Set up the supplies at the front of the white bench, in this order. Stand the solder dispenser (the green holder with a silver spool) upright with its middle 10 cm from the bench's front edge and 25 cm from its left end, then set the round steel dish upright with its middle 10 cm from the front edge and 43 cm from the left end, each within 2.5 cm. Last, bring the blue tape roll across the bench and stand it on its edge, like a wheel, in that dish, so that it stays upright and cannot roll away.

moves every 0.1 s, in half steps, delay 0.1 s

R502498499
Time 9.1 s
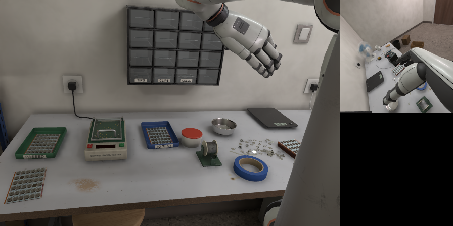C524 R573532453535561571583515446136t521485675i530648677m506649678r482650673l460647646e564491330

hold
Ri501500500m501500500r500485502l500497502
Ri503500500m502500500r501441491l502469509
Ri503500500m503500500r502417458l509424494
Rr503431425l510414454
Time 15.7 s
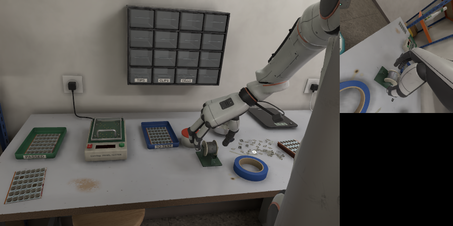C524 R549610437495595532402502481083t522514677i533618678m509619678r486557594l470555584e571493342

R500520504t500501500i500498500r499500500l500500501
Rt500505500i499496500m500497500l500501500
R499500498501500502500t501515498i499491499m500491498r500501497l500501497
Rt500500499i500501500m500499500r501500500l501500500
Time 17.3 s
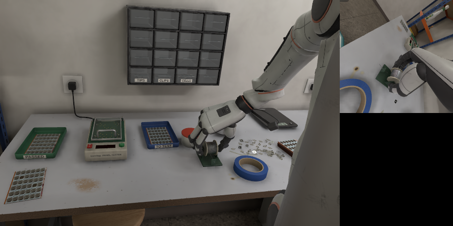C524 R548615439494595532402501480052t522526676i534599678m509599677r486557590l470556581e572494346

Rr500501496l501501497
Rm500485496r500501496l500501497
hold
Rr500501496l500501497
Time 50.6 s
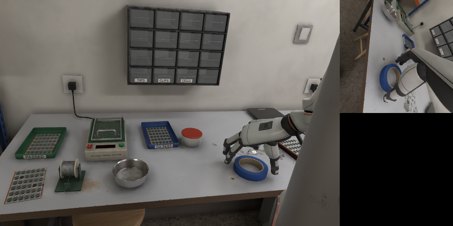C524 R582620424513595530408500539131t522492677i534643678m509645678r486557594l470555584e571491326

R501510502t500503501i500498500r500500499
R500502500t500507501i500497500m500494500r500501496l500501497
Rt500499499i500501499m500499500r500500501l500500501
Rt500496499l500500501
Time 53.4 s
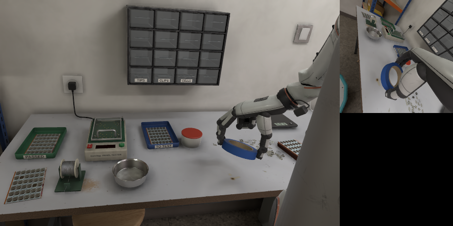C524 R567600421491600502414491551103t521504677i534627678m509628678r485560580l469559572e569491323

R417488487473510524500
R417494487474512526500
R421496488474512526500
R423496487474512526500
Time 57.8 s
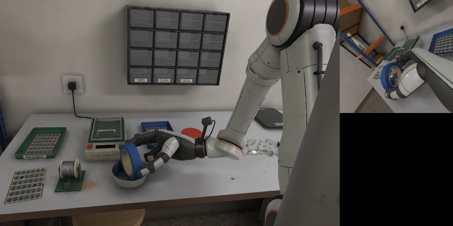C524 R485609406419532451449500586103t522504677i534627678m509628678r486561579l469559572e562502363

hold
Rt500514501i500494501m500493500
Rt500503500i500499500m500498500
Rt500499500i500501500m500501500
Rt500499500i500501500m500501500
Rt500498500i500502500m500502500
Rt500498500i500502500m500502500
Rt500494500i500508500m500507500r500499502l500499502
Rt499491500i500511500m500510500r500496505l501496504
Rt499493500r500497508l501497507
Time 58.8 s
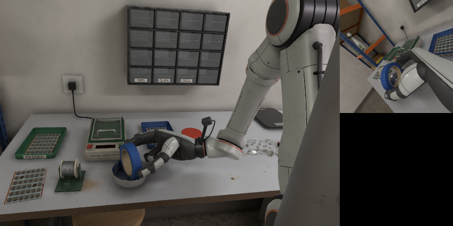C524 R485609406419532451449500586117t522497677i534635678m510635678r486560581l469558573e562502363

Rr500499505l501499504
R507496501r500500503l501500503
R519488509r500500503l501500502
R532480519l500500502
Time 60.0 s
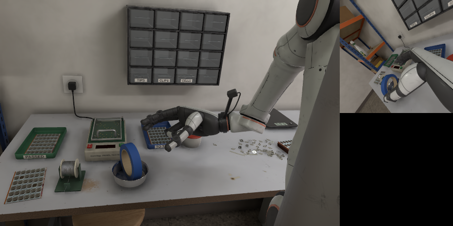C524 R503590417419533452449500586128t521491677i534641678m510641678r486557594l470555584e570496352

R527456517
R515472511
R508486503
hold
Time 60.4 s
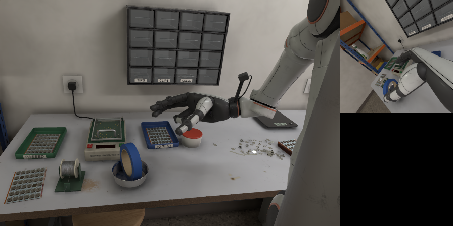C524 R510579421419533452449500586128t521491677i534641678m510641678r486557594l470555585e571495348

hold
hold
hold
hold
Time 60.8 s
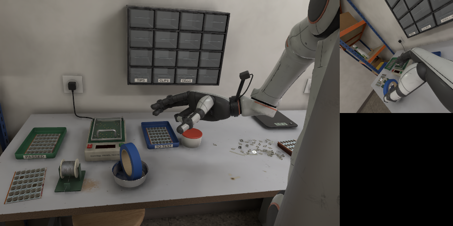C524 R510579421419533451449500586128t521491677i534641678m510641678r486557594l470555585e571495348

hold
hold
hold
hold
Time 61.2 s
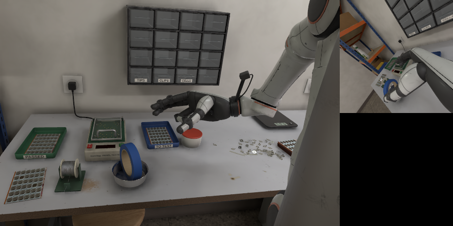C524 R510579421419532451449500586128t521491677i534641678m510641678r486557594l470555585e571495348

hold
hold
hold
hold
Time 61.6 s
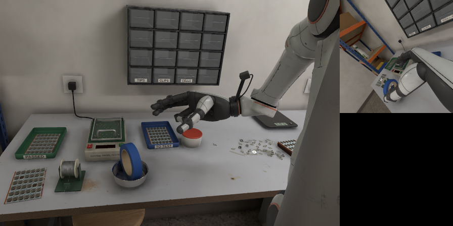C524 R510579421419532451449500586128t521491677i534641678m510641678r486557594l470555585e571495348

done
